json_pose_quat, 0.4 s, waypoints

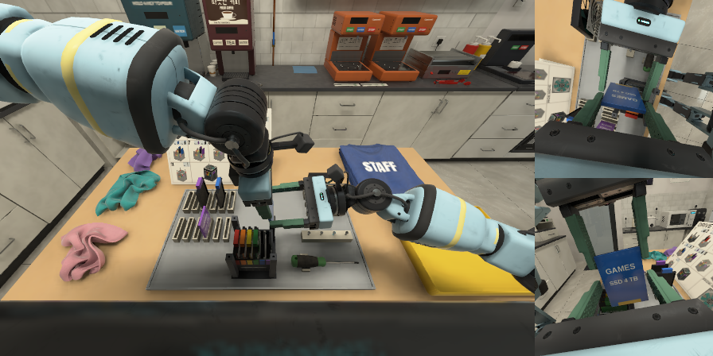R 372 -16 229, 1 98 -18, 99 2 17, 78. L 364 3 270, 17 -16 -97, -99 -1 -17, 69. Base. Head 0 46. Camera 116 0 587, 69 0 -72, 0 -100 0
{"right": {"position": [0.372, -0.016, 0.229], "rotation": [0.410, -0.498, -0.583, -0.494], "gripper": 0.078}, "left": {"position": [0.364, 0.003, 0.270], "rotation": [0.003, -0.700, 0.704, -0.116], "gripper": 0.069}, "base": [0.000, 0.000, 0.000], "head": [0.002, 0.803]}

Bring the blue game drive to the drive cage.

{"right": {"position": [0.371, -0.016, 0.229], "gripper": 0.060}, "left": {"gripper": 0.084}, "head": [0.004, 0.803]}
